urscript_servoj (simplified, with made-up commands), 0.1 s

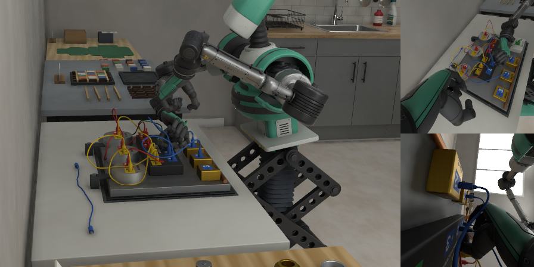R joints 78 37 -88 116 106 -24 -101, 394 134 79, 48 67 -57, -74 65 15, 11, tips 17 28 106, 17 66 108, 7 44 73, -10 40 65, -21 39 58. L joints 91 84 -55 97 119 -100 -10, 401 368 261, -42 -13 -90, -73 63 25, 12, tips 17 -28 106, 18 -66 107, 7 -44 74, -10 -40 66, -21 -39 60. Torso joints 195. Base. Camera 763 1915 680, -24 -93 -29, -97 24 4
right: servoj([1.3549, 0.6541, -1.5299, 2.0230, 1.8507, -0.4174, -1.7664])
right: rq_move(225)
right: set_thumb([0.017, 0.028, 0.106])
right: set_index([0.017, 0.066, 0.108])
right: set_middle([0.007, 0.044, 0.073])
right: set_ring([-0.010, 0.040, 0.065])
right: set_little([-0.021, 0.039, 0.058])
left: servoj([1.5860, 1.4702, -0.9591, 1.6968, 2.0830, -1.7462, -0.1678])
left: rq_move(224)
left: set_thumb([0.017, -0.028, 0.106])
left: set_index([0.018, -0.066, 0.107])
left: set_middle([0.007, -0.044, 0.074])
left: set_ring([-0.010, -0.040, 0.066])
left: set_little([-0.021, -0.039, 0.060])
set_torso([0.195])
set_base([0.000, 0.000, 0.0000])

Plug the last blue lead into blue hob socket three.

right: servoj([1.4074, 0.7354, -1.5306, 2.1363, 1.8132, -0.4112, -1.6631])
right: set_index([0.017, 0.067, 0.108])
right: set_middle([0.007, 0.044, 0.074])
right: set_ring([-0.010, 0.040, 0.066])
right: set_little([-0.021, 0.039, 0.059])
left: servoj([1.6053, 1.4101, -0.9468, 1.6752, 2.0613, -1.7634, -0.1251])
left: set_thumb([0.017, -0.027, 0.106])
left: set_middle([0.007, -0.044, 0.075])
left: set_little([-0.021, -0.039, 0.059])
set_base([0.000, 0.000, -0.0002])
